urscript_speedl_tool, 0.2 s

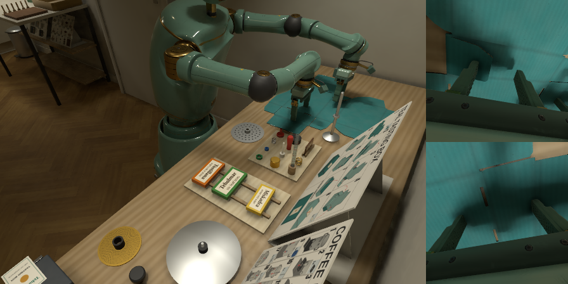R 322 651 972, 1 100 0, -62 0 -79, 110. L 496 631 1036, -15 97 -17, -60 -22 -77, 61. Base. Camera 666, -4 63 77, 100 6 0

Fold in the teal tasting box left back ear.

speedl(in_tool([0.000, 0.000, 0.000, 0.00, 0.00, 0.00]), a=5) # right
rq_move(0) # right
speedl(in_tool([-0.001, 0.006, -0.065, 0.10, 0.01, 0.00]), a=5) # left
rq_move(114) # left
set_base([0.000, 0.000, 0.00])
